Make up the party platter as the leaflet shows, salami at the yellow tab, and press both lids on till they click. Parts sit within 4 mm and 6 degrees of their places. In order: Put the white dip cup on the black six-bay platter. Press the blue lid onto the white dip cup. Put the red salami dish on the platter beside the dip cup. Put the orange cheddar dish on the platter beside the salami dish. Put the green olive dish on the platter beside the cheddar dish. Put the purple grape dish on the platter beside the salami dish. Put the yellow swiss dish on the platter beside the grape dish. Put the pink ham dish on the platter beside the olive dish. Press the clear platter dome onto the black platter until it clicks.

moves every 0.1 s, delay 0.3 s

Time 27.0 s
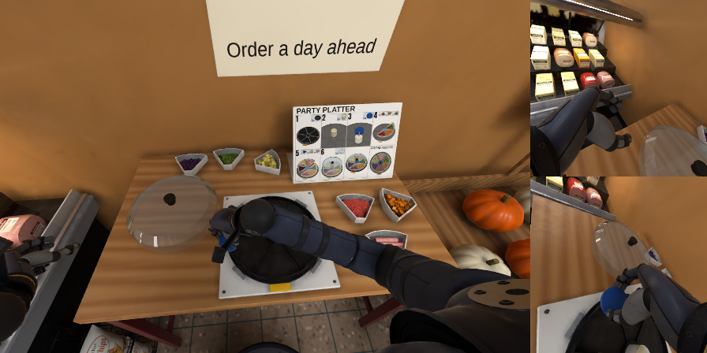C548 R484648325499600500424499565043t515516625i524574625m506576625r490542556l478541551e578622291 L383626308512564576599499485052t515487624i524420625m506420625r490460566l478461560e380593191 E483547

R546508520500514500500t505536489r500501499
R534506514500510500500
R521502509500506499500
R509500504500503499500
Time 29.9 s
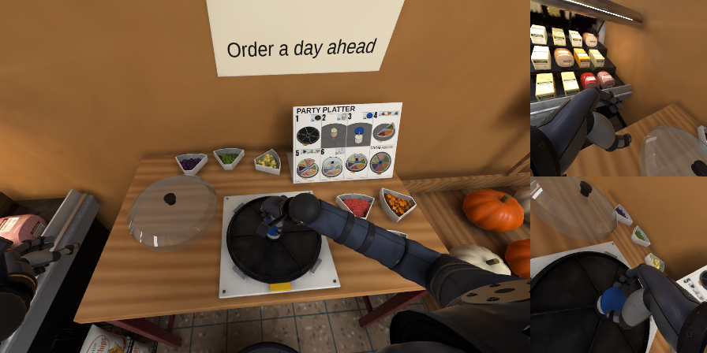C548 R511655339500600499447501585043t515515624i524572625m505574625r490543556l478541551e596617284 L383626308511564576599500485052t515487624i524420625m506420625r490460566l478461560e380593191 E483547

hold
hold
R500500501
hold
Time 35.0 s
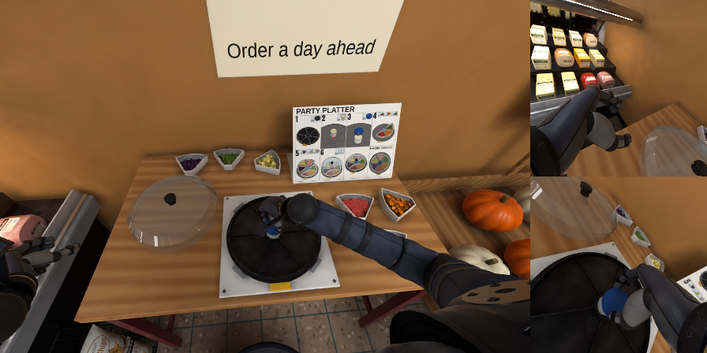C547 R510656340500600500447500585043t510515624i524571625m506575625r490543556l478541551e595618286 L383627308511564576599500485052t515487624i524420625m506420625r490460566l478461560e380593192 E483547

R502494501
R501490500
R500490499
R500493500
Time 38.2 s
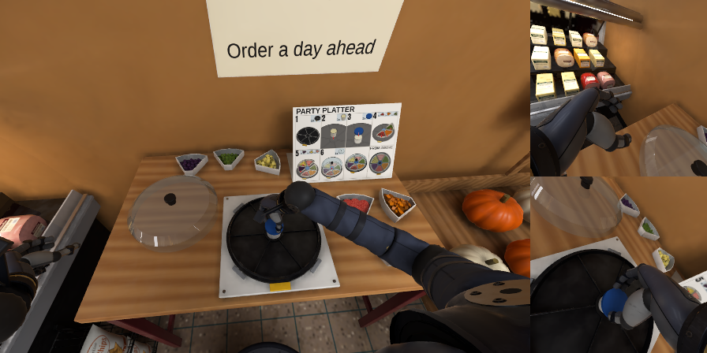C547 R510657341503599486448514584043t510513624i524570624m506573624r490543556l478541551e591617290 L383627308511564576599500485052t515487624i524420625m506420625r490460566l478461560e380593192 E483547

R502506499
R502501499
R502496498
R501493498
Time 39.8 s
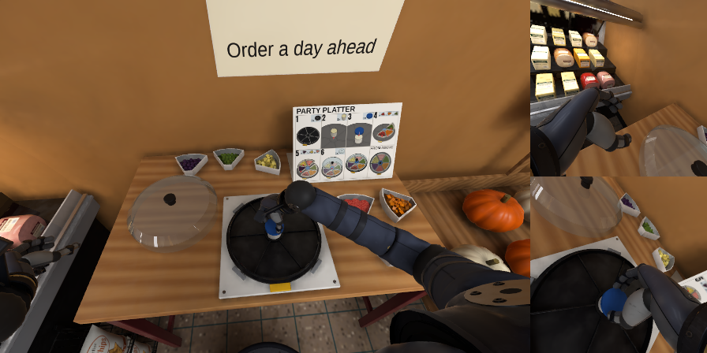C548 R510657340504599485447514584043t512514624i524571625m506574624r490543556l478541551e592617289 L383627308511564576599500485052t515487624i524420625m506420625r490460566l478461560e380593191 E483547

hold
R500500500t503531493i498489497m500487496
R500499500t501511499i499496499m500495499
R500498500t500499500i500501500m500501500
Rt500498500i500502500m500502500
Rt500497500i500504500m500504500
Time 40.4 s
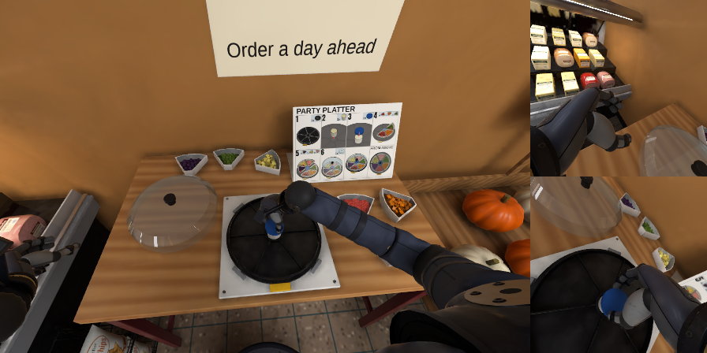C548 R510657340503599485448514584043t511514624i524571625m506574624r490543556l478541551e592617289 L383627308511564576599500485052t515487624i524420625m506420625r490460566l478461560e380593191 E483547

R500500500t500495499i500505500m500505500
Rt502491500i500512501m500512501r500499504l500500503
Rt503492500i500513501m500512501l500499503
Rt503496500i500510500m500508500r500498507l501498506
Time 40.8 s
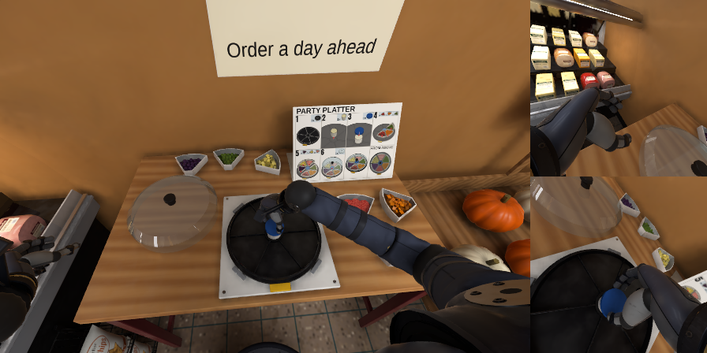C548 R510656340504599485448514584051t511510624i524575625m506578624r490543556l478541551e592617289 L383627308511564576599500485052t515487624i524420625m506420625r490460566l478461560e380593191 E483547

Rr500499503l500499503
R501498500t501501500i500502500r500500502
R503492501500501500500r500500502l500500502
R509484504501502499500
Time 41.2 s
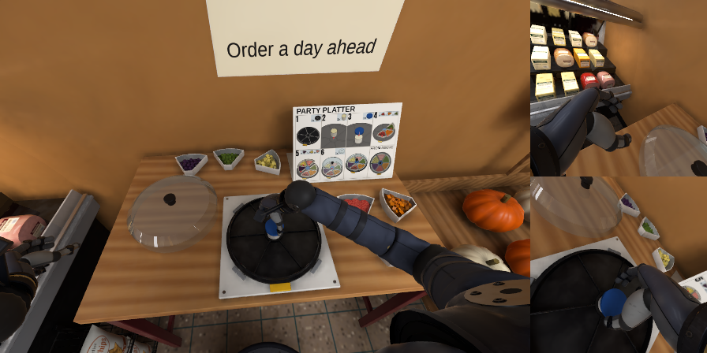C548 R510656340504599485447514584069t514504624i524588625m506589625r490541562l478540556e592617289 L383627308511564576599500485052t515487624i524420625m506420625r490460566l478461560e380593191 E483547

R521475510502505497500m500500501r500500502
R533472515502507496500t500507501i500495500m500494501r500500503l501499502
R543480520503509495500t500513500i500489499m500488500
R551490524504511494500t500512500i500489500m500488500
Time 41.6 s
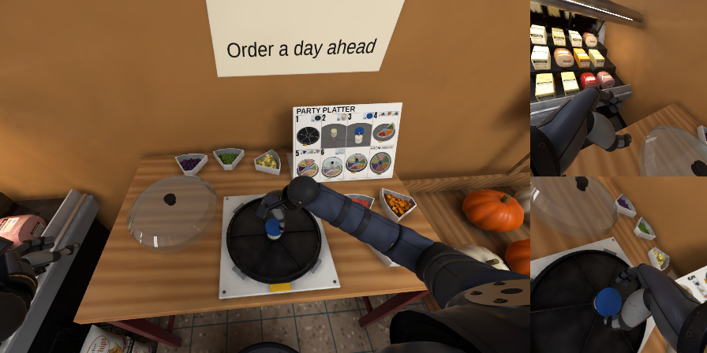C548 R515649342505599487451514586069t515504624i524589626m506589625r490541564l478540558e595614291 L383627308511564576599500485052t515487624i524420625m506420625r490460566l478461560e380593191 E483547

R554497525504511493500t500510500i500488500m500488500
R553500525504511493500t500509500i500488500m500488500
R553501525503512492500t500509500i500488500m500488500
R553500525503512492500t500510500i500489500m500489500e517483498
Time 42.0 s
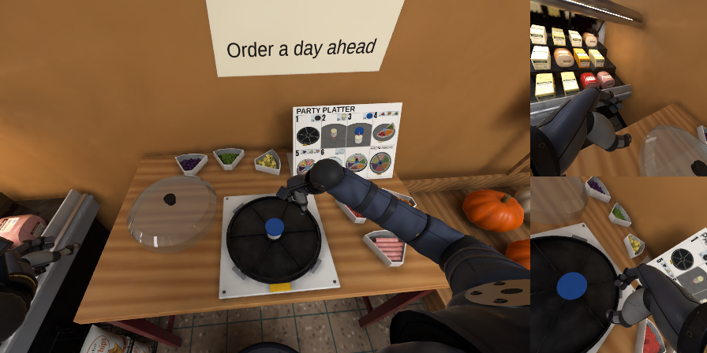C548 R536644352512599491466513593043t515517624i524576625m506575625r490541566l479539560e605607290 L383627308512564576599500485052t515487624i524420625m506420625r490460566l478461560e380593191 E483547

R553500525503511492500t500510500i500495500m500495500
R553502525503511492500t500504500i500496500m500497500
R552507525502511492500t500504500
R551513525502511493500t500504499i500496499m500497499r500500499
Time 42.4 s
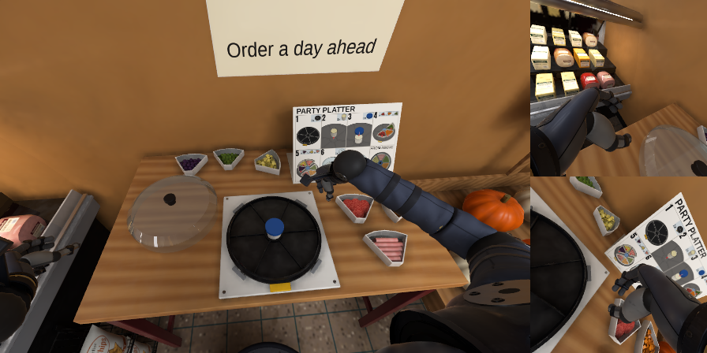C548 R560644363522597492485511598018t515529625i524563626m506562626r490541566l479539560e613600288 L383627308512564576599500485052t515487624i524420625m506420625r490460566l478461560e380593191 E483547

R544521522502510493500t500501500i500499500m500499500
R535524517501508494500t500501500
R521520510501504496500
R510512505501502498500
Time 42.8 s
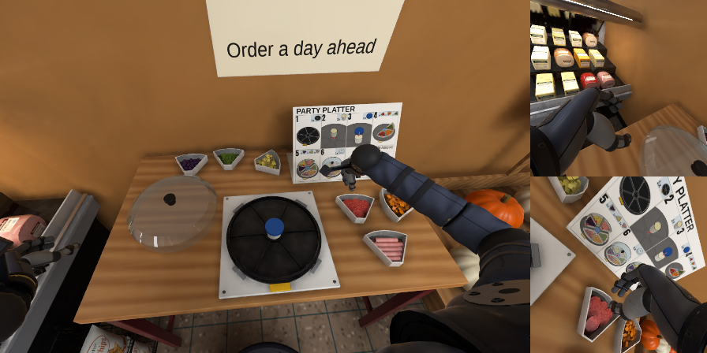C548 R583649374531595490503510600011t515533624i524559625m506560625r490541566l479539560e614598288 L383627308511564576599500485052t515487624i524420625m506420625r490460566l478461560e380593191 E483547

R503505501
R500501500
Rr500500501
hold
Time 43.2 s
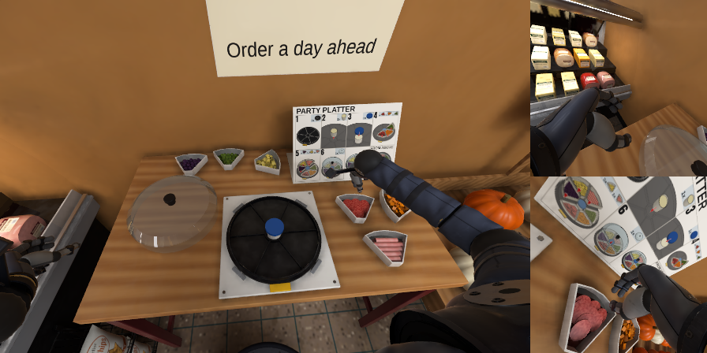C548 R589655376533594489508509599012t515533624i524560626m506560626r490541566l479539560e613600288 L383627308511564576599500485052t515487624i524420625m506420625r490460566l478461560e380593191 E483547

R500501500
R500505501
R499510501
R499516501
R499519502
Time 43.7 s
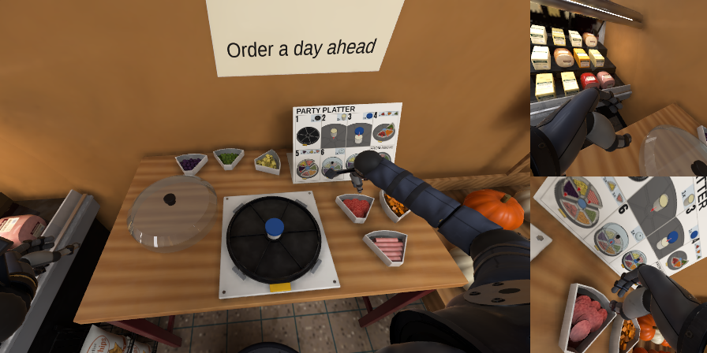C548 R589656377533594489507509599012t515533625i524560626m506560626r490541566l479539560e612600288 L383627308511564576599500485052t515487624i524420625m506420625r490460566l478461560e380593191 E483547

R500516502
R500510501
R500506501
R500505501
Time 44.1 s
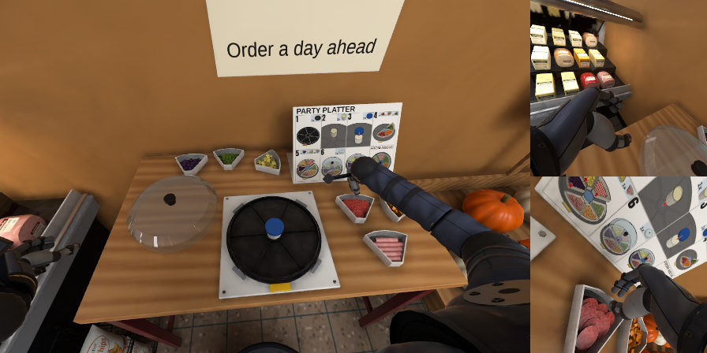C548 R589663377533594489507509599012t515533625i524560626m506560626r490541566l479539560e610603288 L383627308511564576599500485052t515487624i524420625m506420625r490460566l478461560e380593191 E483547

R500504502
R500503502
R500504502
R500505501t501506500i500494500m500495500
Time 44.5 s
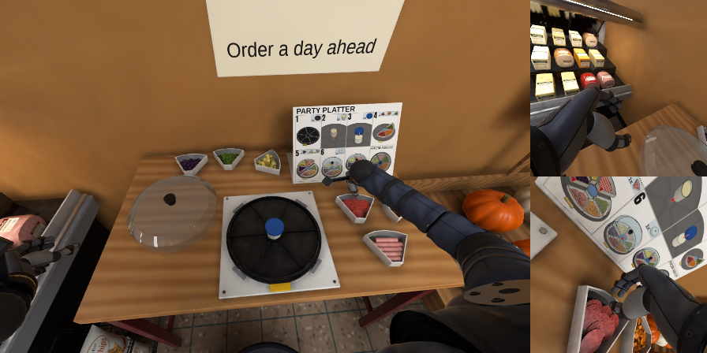C548 R589666378533594489507509599013t515533625i524560626m506560626r490541566l479539560e609604289 L383627308511564576599500485052t515487624i524420625m506420625r490460566l478461560e380593191 E483547

R501505498
R501505496t502508500i500494500m500494500
R502505497t503508499i500494499m500494499
Rt503508499
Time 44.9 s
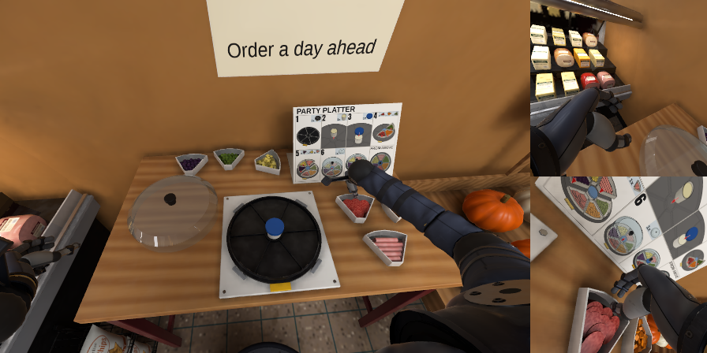C548 R589666379533594489507509599008t512533625i524556626m506557626r490541566l479539560e609605289 L383627308512564576599499485052t515487624i524420625m506420625r490460566l478461560e381593191 E483547

Rt503514496i498494498m500495498r500500499l500501499
Rt504526489i496489495m499490494r500500497l500500498
Rt505535481i495484492m499485491l501500497
Rt506536480i496483491m499484490r500500497l501500497
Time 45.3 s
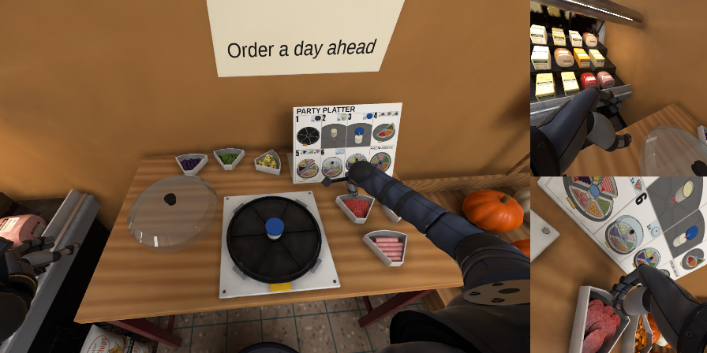C548 R589667377533594489508509599000t514539625i524552625m506552625r490541566l479539559e609605288 L383627308512564576599499485052t515487624i524420625m506420625r490460566l478461560e380593191 E483547

R500499500r500500497
R500492500i494485493r500500497l501500498
R500481500500499500500t504527487i496488494m500488493r500500497l500500498
R498466498500497500500t504525488m500490494r500500497l500500498e513484502
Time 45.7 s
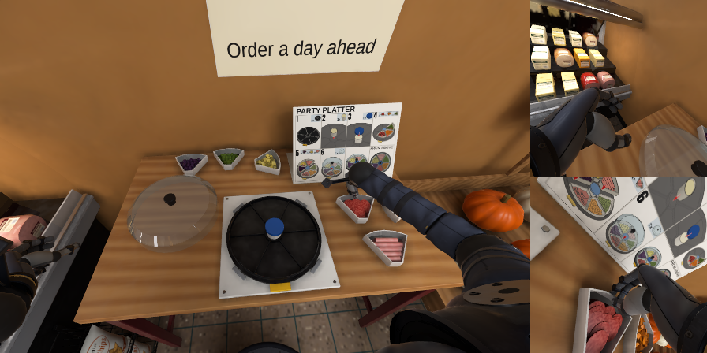C548 R589667377534594489507509599000t513540624i524551625m505552625r490540562l479539556e609605288 L383627308511564576599500485052t515487624i524420625m506420625r490460566l478461560e380593191 E483547

R494457494500493500500t504528487i500483493m500489494l500500498
R488458486500485500500t503531484i499483492m499487493r500501497l500501498
R482466479500477500500t503535481i497482491m497485491
R477480473500470500500l500501499
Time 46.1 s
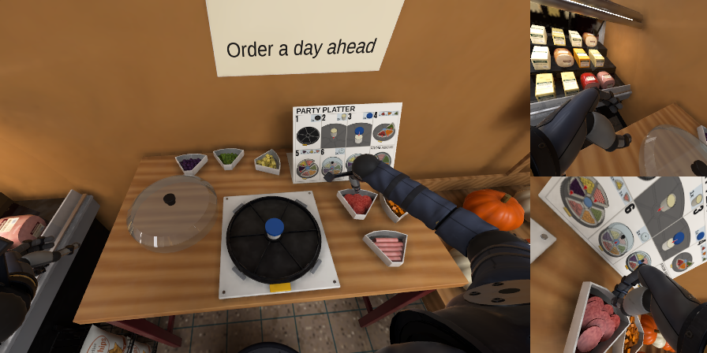C548 R588654376534594492502508600000t515540624i522552625m508551624r490540559l479539553e614598288 L383626308511564576599500485052t515487624i524420625m506420625r490460566l478461560e380593190 E483547

R474491469500466501500r499501499l500501499
R473498468500464501500i495485492
R473500468500464501500
R473500468500464501500t504536480i494487494r500501499l500501499
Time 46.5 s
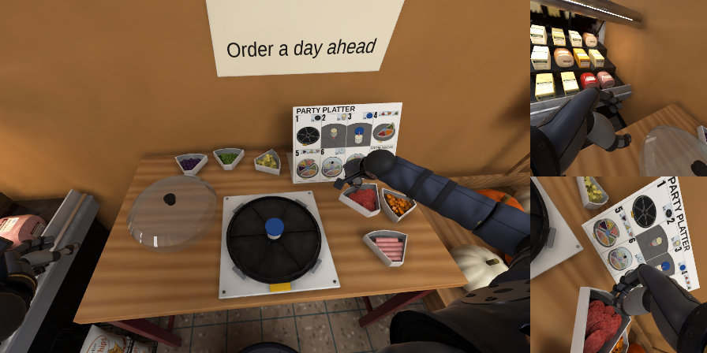C548 R578644366535594508460507591000t514540624i524550625m505551624r490541557l478541552e625586281 L383626308511564576599500485052t515487624i524420625m506420625r490460566l478461560e380593191 E483547

R473500469500464502500t505536480i493490495
R474500469500464502500
R475499469500464501500i496485493r500501500
R474499470500464501500t505535481i497482491
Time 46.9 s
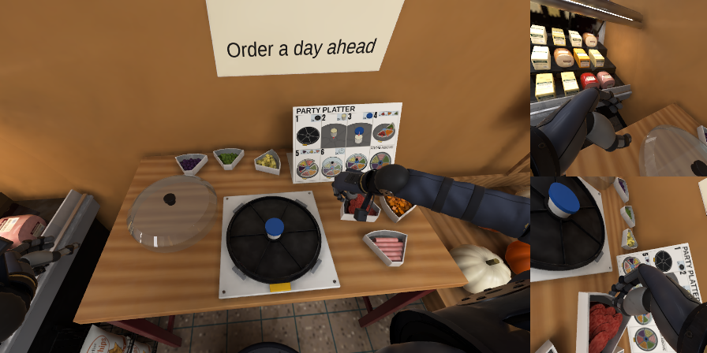C548 R566644353525594525418506557000t513540624i524551625m505552624r490542556l478542551e631573278 L383626308511564576599500485052t515487624i524420625m506420625r490460566l478461560e380593191 E483547

R474500470500464502500
R474500471499464502500i500480490
R474500471499464501500i497482491
R474500471499463501500
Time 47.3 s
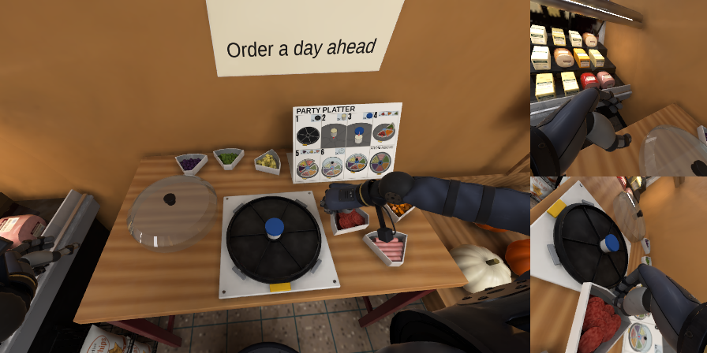C548 R553644339507594534400505506000t513541624i522552625m505551624r490543556l478542550e632568278 L383626308511564576599500485052t515487624i524420625m506420625r490460566l478461560e380593191 E483547

R474500471499463502500
R473500472499464502500t503535481i496484492
R473500472499464501500
R473499472499464500500
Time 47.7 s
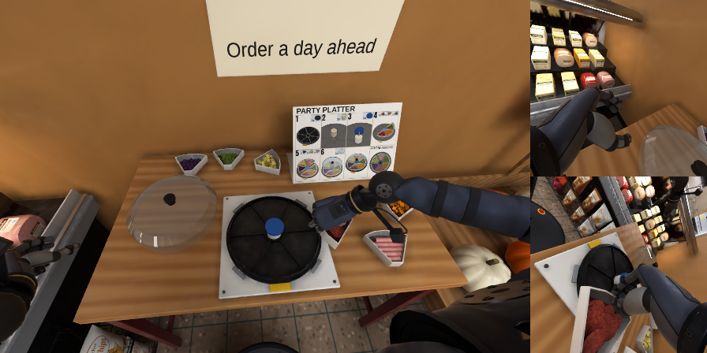C548 R541644326486594531412503452000t514540624i523551625m505551624r490543556l478542550e629577281 L383626308511564576599500485052t515487624i524420625m506420625r490460566l478461560e380593191 E483547

R473500473499464500500
R473503473499464500500
R473506473499465500500
R474510475499467500500
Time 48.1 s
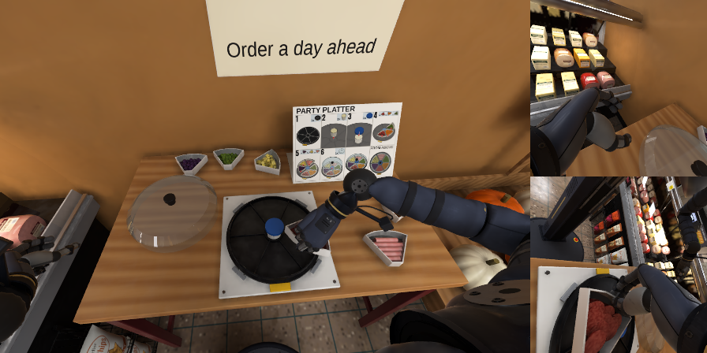C548 R529644313471594518450502413000t513540624i524551625m505552624r490543556l478542550e619591288 L383626308511564576599500486052t515487624i524420625m506420625r490460566l478461560e380593191 E483547

R478511479499472500500
R485506485499480500500
R491501491500488500500
R496499495500495500500
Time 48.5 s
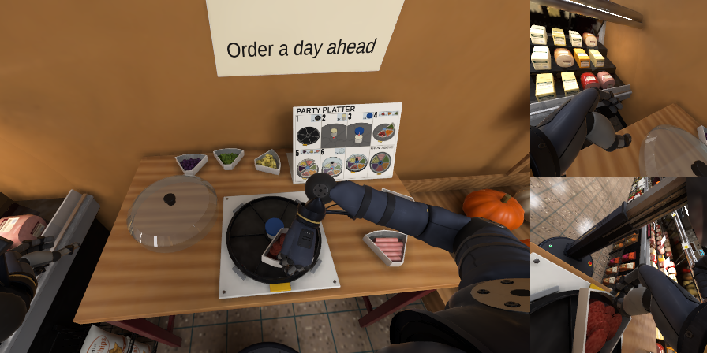C548 R518648302466594501498500400000t513540624i524551625m505552624r490543556l478542550e603603297 L383627308511564576599500486052t515487624i524420625m506420625r490460566l478461560e380593191 E483547

hold
hold
hold
R501501501501503500500
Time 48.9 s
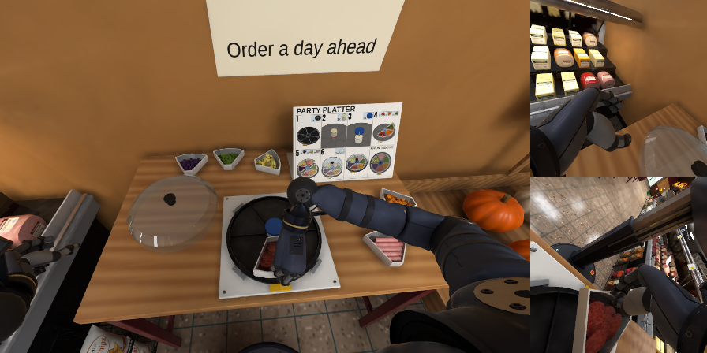C548 R515648299466594497509500400000t513540624i524551625m505552624r490543556l478542550e599605299 L383626308511564576599500485052t515487624i524420625m506420625r490460566l478461560e380593191 E483547

R501503501501505500500
R501506501500506500500
R501510502499505500500
R500515505497503500500t502535481i495486493
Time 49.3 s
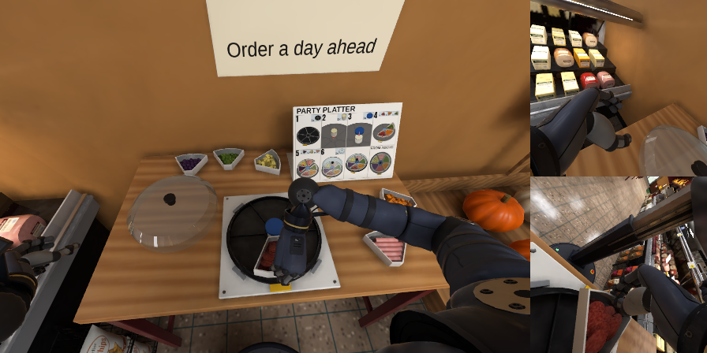C548 R516649300466594499505500400000t513540624i524551625m505552624r490543556l478542550e600605298 L383627308511564576599499485052t515487624i524420625m506420625r490460566l478461560e380593191 E483547

R500518506495501500500
R499515508496500500500
R499509509498500500500
R500504508499500500500
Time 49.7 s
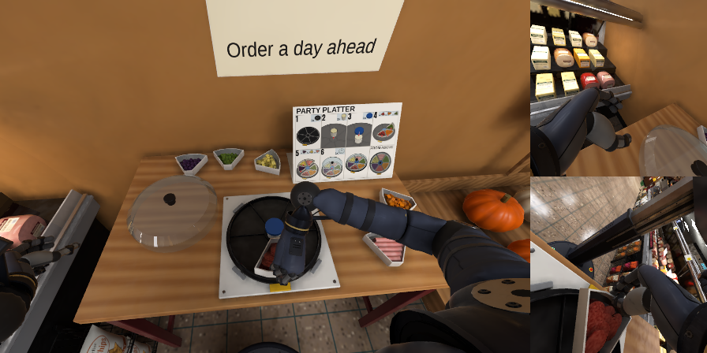C548 R516655301466594496500495400000t513540624i524551625m505552624r490543556l478542550e599606297 L383626308511564576599500485052t515487624i524420625m506420625r490460566l478461560e380593191 E483547

R500501505
R500502502503500500500
R500504498505500500500
R500505495506500500500
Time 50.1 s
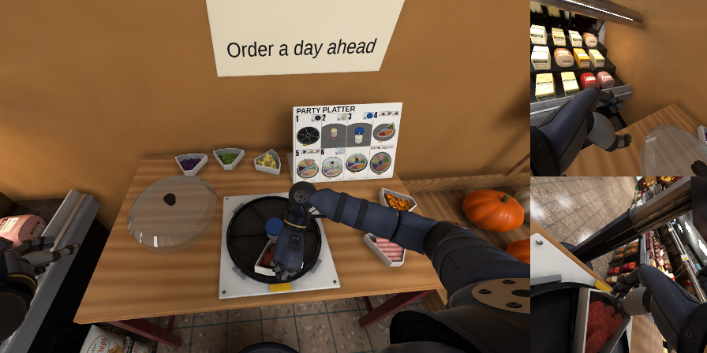C548 R515658305466594493500492400000t513540624i524551625m505552624r490543556l478542550e597607297 L383626308511564576599500485052t515487624i524420625m506420625r490460566l478461560e380593191 E483547

R501505494506500501500
R501505495506500501500
R501506496507500500500
R500505498506500500500
